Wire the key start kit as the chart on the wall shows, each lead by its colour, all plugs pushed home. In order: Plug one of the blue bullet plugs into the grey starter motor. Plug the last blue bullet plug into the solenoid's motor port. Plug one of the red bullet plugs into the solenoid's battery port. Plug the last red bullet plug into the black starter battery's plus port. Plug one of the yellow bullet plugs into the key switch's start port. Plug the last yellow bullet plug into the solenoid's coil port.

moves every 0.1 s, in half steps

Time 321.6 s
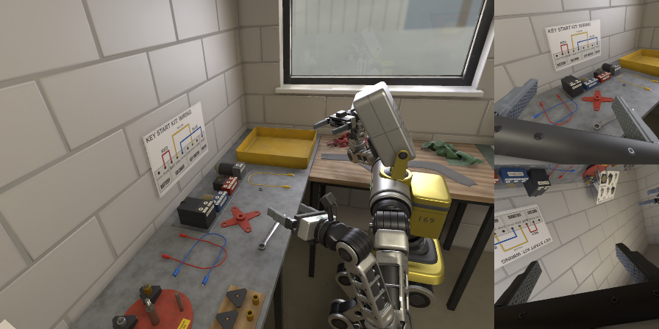C530 R572621528412511453545488412110e633681579 L516624404441512580578535552110e573684345

hold
R500494500 L500494500
R500480500e500480500 L500480500e500480500
R500464500e500464500 L500464500e500464500
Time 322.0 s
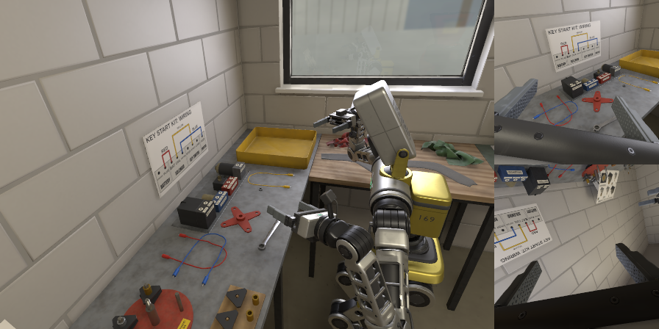C530 R572617528412511453545488412110e633679579 L516621404441512580578535552110e573682345

R500456500e500458500 L500456500e500458500
R500462500e499462498 L500462500e501462502
R500474500e501474497 L500474500e503472501
R500490500
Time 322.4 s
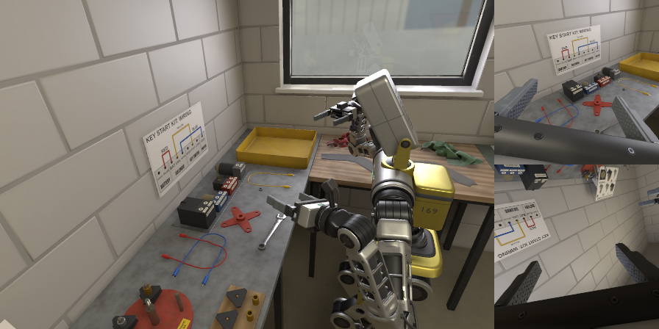C530 R572611528412511453545488412110e633671579 L516615404441512580578535552110e573674345

hold
hold
hold
hold
B500500502
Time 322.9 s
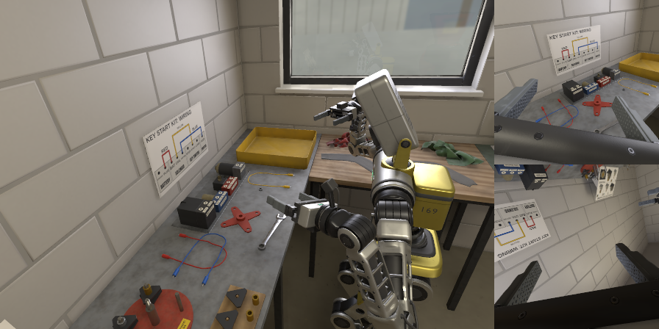C530 R572611528412511453545488412110e633671579 L516615404441512580578535552110e573674345

B500500509
B500500520
B500500532
R499500498 L501500497 B500500543
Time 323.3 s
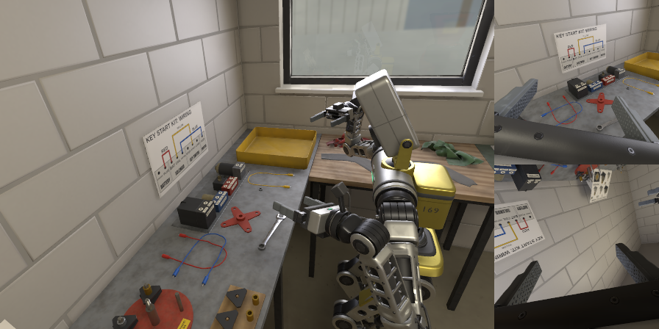C530 R567611524416511447551488415110e626671579 L520615396436512576574535557110e579674342

B500500553
B500500562
B500500569
L502500499 B500500574
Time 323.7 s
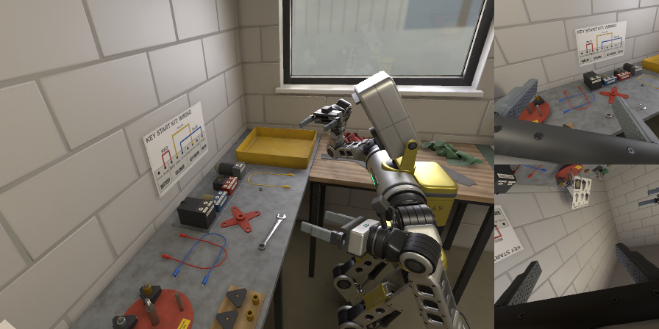C530 R555611510427511432567488426110e604671577 L533615377423512562562535570110e600674335

B500500577
B500500579
R499500498 B500500579
B500500577
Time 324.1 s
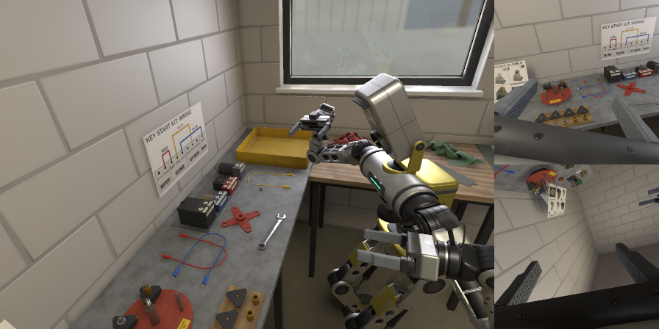C530 R545611494442511419580488441110e576671568 L551615359412512545546535581110e628674332

B500500573
R501500502 B500500566
B500500559
B500500550
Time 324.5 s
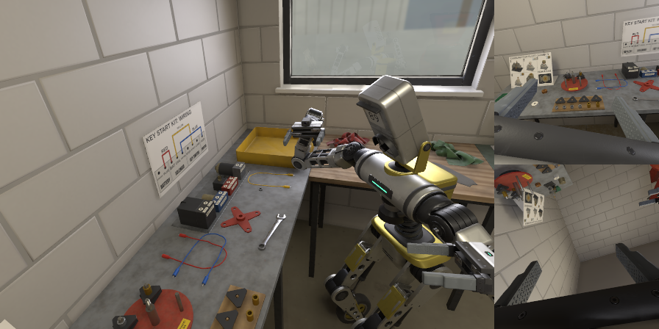C530 R539611476460511409590488459110e555671555 L572615345404512527529535589110e653674334

B500500540
L497500499 B500500528
B500500516
R499500503 L497500502 B502500505
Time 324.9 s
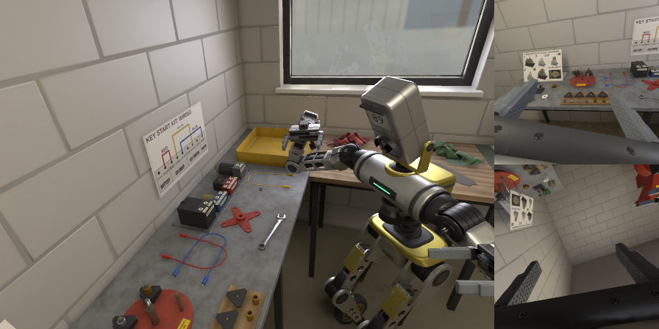C530 R537611468468511406594488467110e546671548 L582615340402512518521535591110e664674337

B512500496
B528500490
B543499485
L493502497 B552499482
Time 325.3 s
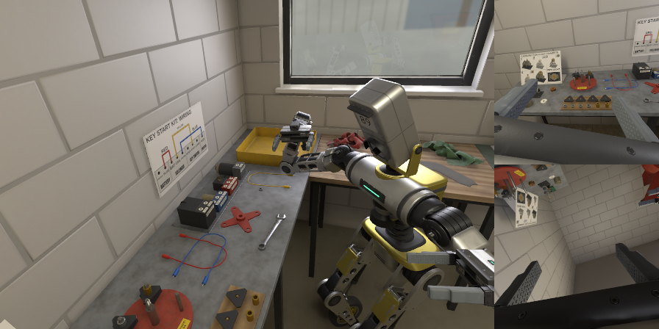C530 R528610467466511407593488465110e539671547 L569615338403512520523535591110e651674332

B556499481
B553499482
B545499485
B532500489
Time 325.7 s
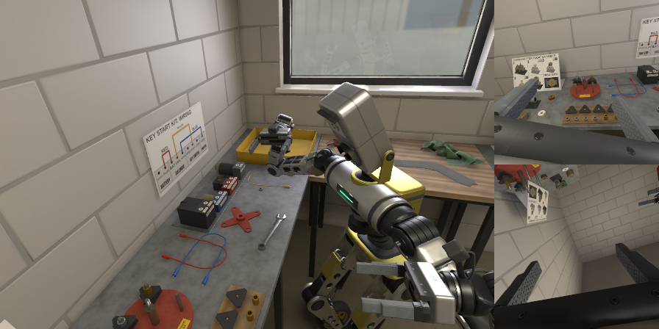C530 R505611465461511409591488459110e523671544 L539615334404512526528535589110e624674324

B516500494
hold
hold
hold
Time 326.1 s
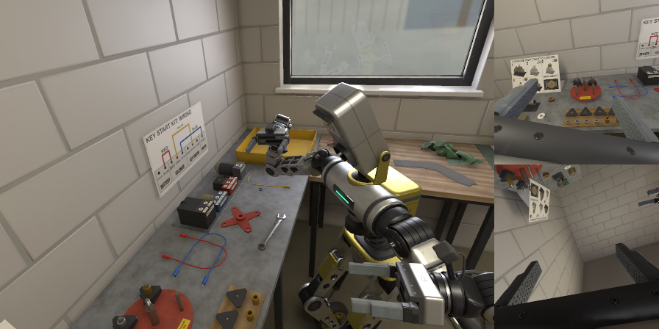C530 R504610466460510409590488459110e520671544 L537614334404512526529535589110e618674323

hold
R500500500
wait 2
R485518488503500501490
R469540475506500498479
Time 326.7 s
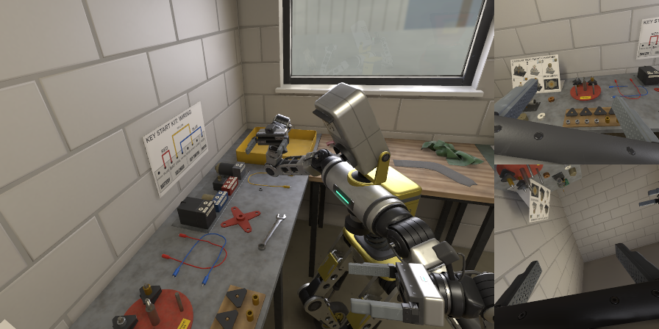C530 R503612465460511409590488459100e520672543 L537614334404512526529535589110e619674323

R449564459512498497500
R438580450519498497490
R433588446524496496500
R434590448524496496490
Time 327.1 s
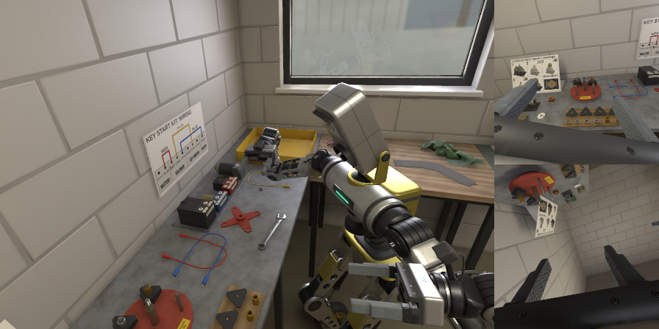C530 R493625456462521410591491459079e520676540 L537614334404512526529535589110e619674323

R434592448523498495500e485516469
R434592448523498495489
R433590446524496496500
R434592448524496496490
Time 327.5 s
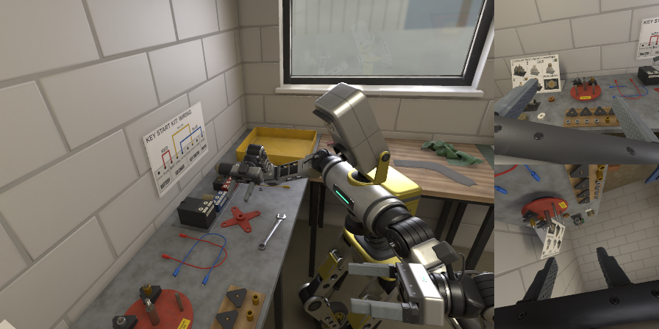C530 R477647443466540415592495461058e516679533 L537614334404512526529535589110e619674323

R434592448524496496500
R435592449523494495500
R437592448521494496500
R440594449521496496500
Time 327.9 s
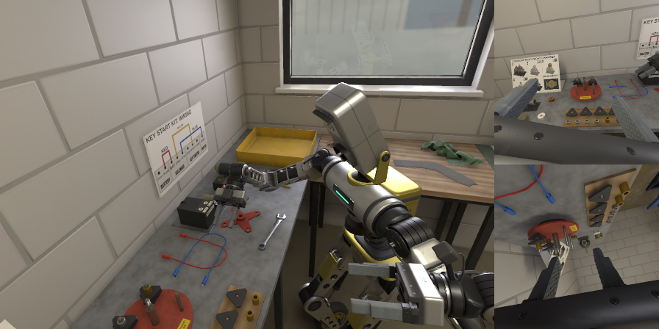C530 R463667432471554421593498464048e511681523 L537615334404512526529535589110e619674323

R441596450523496495500
R442596452523494495500
R447594453519494497500
R457588457513496498500e490510442
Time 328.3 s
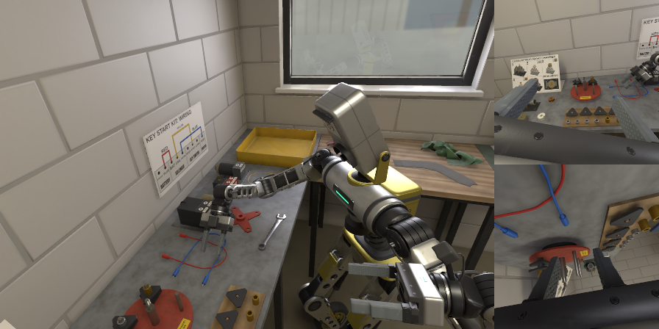C530 R451687422477567430595499468048e506681511 L537615334404512526529535589110e619674323

R471566471509500499500
R485542484
R493518493
R498508497500500500500
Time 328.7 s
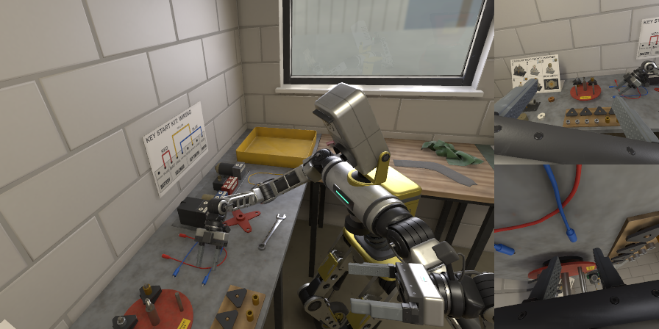C530 R447697418477570432595500468048e506683505 L537614334404512526529535589110e619674323

hold
hold
R493520490500500500484
R488540482500500500479
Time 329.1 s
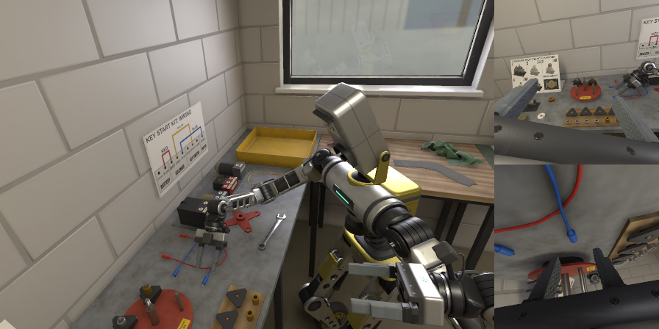C530 R447698417478570432595500469048e506683504 L537614334404512526529535589110e618674323

R491548482
R494540487
R498528494
R499516498
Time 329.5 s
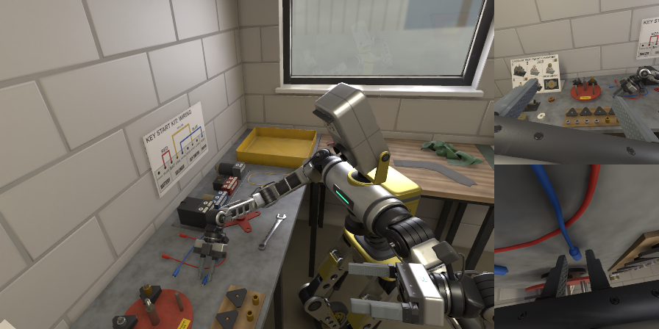C530 R445707414478570432595500469027e507685501 L537614334404512526529535589110e619674323

R500506500
hold
R500500500500502500473
R500500500
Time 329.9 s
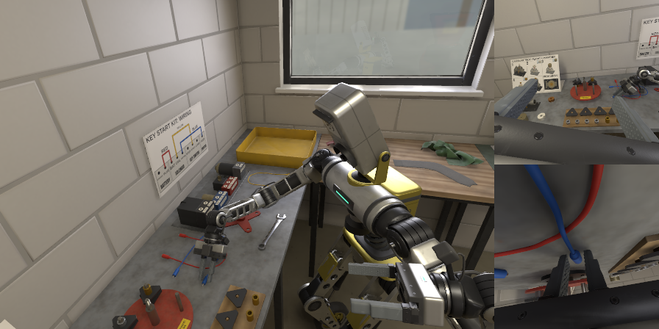C530 R445708414477570432595500468013e507686501 L537614334404512526529535589110e619674323

hold
hold
R500498500
R500486500
R500470500
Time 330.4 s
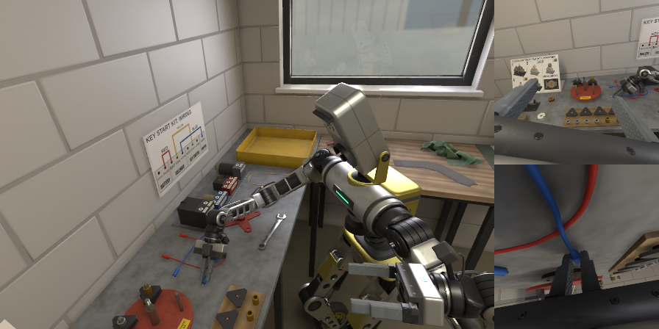C530 R445707414477570432595500468012e507685501 L537615334404512526529535589110e619674323

R501450504
R503440508
R502458506
hold
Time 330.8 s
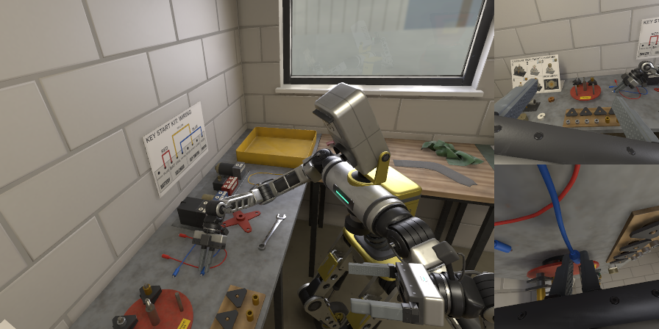C530 R446697415477570432595500468012e505682502 L537614334404512526529535589110e618674323

R500500500
hold
R500494500
R496472501503498501500
R488440503507498503500
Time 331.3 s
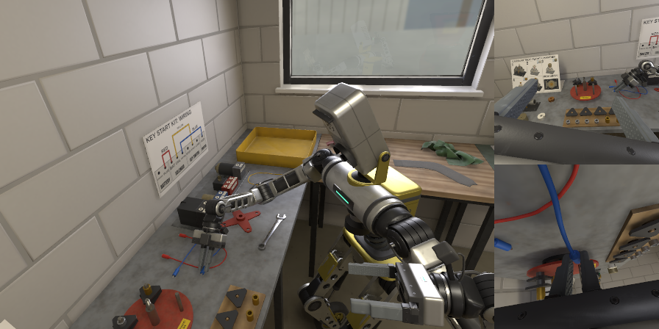C530 R445695415477570433595500468012e504680502 L537614334404512526529535589110e619674323

R482406505514496507500
R479382509518494510500e461422470
R478368510517490511500
R478368510510488512500
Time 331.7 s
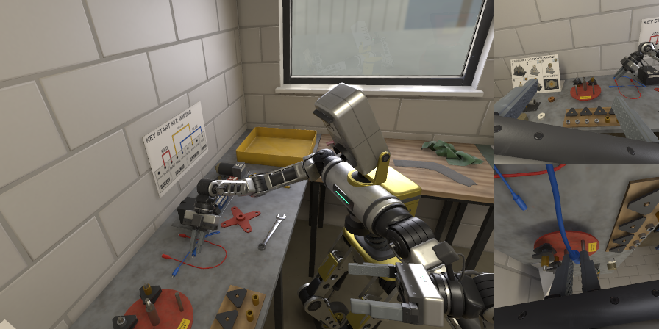C530 R441671417476576440596509473012e496665497 L537615334404512526529535589110e618674323

R478366507499486513500
R478366507486484514500
R478364507472482516500
R478362507461482516500
